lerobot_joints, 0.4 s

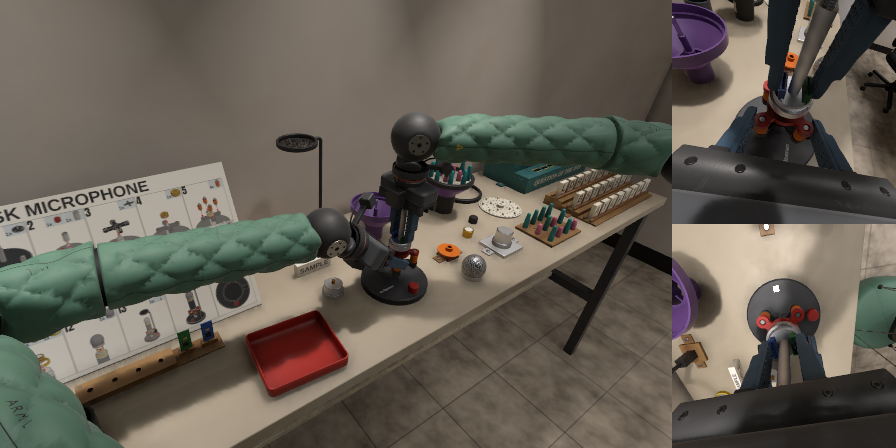R joints 105 38 -95 110 -79 91 -39, 707 -89 137, 0 -1 -100, -94 -35 0, 30. L joints 95 42 -98 120 80 -30 13, 699 -64 89, 26 -78 -57, -95 -32 0, 66. Torso joints 461. Camera 104 273 587, 80 -28 -54, -31 -95 4
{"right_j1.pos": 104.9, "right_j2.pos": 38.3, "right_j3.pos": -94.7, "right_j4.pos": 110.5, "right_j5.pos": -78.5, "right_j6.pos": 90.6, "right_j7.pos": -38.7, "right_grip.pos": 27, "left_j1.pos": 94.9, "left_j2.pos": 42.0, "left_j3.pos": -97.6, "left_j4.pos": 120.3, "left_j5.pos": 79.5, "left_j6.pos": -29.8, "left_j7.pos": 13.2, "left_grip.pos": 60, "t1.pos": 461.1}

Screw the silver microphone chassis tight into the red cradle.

{"right_j1.pos": 104.2, "right_j2.pos": 38.5, "right_j3.pos": -94.8, "right_j4.pos": 110.5, "right_j5.pos": -78.7, "right_j6.pos": 90.1, "right_j7.pos": -38.8, "right_grip.pos": 0, "left_j1.pos": 94.9, "left_j2.pos": 42.0, "left_j3.pos": -97.6, "left_j4.pos": 120.3, "left_j5.pos": 79.7, "left_j6.pos": -29.9, "left_j7.pos": 13.2, "left_grip.pos": 51, "t1.pos": 461.0}
